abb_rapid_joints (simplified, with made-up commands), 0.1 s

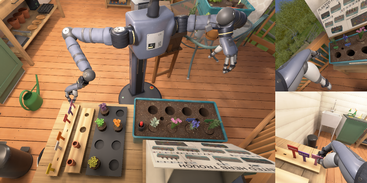R joints 95 127 -121 133 21 -88 146, 207 -623 897, 33 -30 -89, -49 -86 11, 0, tips 15 38 125, 25 53 126, 6 53 126, -10 40 66, -21 39 59. L joints 111 48 -75 115 82 -98 66, 484 169 1192, 0 0 -100, -100 0 0, 96, tips 15 12 123, 21 -106 124, 4 -106 125, -13 -107 122, -28 -104 102. Torso joints 678. Base. Camera 805 -456 1699, -51 26 -82, 41 91 4
T_ROB_R: MoveAbsJ [95.4,126.9,-120.9,132.6,20.7,-87.8,145.5], v10, fine, tool0;
T_ROB_R: g_MoveTo 0.0;
T_ROB_R: Set_thumb [14.9,38.2,125.2];
T_ROB_R: Set_index [24.7,53.1,126.4];
T_ROB_R: Set_middle [6.3,52.8,125.8];
T_ROB_R: Set_ring [-9.7,40.0,65.8];
T_ROB_R: Set_little [-21.0,39.4,59.1];
T_ROB_L: MoveAbsJ [111.2,47.8,-74.6,115.5,82.0,-97.7,65.7], v10, fine, tool0;
T_ROB_L: g_MoveTo 96.0;
T_ROB_L: Set_thumb [15.1,12.0,123.1];
T_ROB_L: Set_index [21.1,-105.7,124.2];
T_ROB_L: Set_middle [4.0,-106.2,125.3];
T_ROB_L: Set_ring [-12.5,-106.9,121.5];
T_ROB_L: Set_little [-28.1,-104.4,102.2];
Set_torso [677.8];
Set_base [0.0,0.0,0.0];

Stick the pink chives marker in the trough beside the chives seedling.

T_ROB_R: MoveAbsJ [95.4,126.8,-120.9,132.5,20.8,-87.7,145.5], v10, fine, tool0;
T_ROB_R: Set_thumb [15.4,43.6,122.6];
T_ROB_R: Set_index [23.1,50.1,124.2];
T_ROB_R: Set_middle [6.3,50.8,123.8];
T_ROB_R: Set_ring [-9.9,39.9,65.0];
T_ROB_R: Set_little [-20.9,39.9,58.5];
T_ROB_L: MoveAbsJ [111.3,47.8,-74.6,115.4,82.0,-97.8,65.7], v10, fine, tool0;
